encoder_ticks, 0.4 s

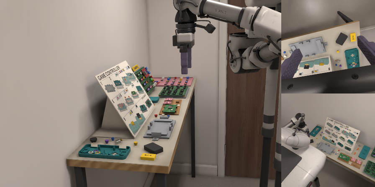R joints -114 105 55 127 56 106 158, 450 221 304, 0 0 -100, 0 100 0, 110. Torso joints 673. Base. Camera 329 1249 483, 27 -93 -25, -96 -26 -6
747,3244,2678,3492,2684,3258,3841,110,673,0,0,2048

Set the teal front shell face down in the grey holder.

758,3250,2691,3494,2689,3244,3799,110,672,0,0,2048
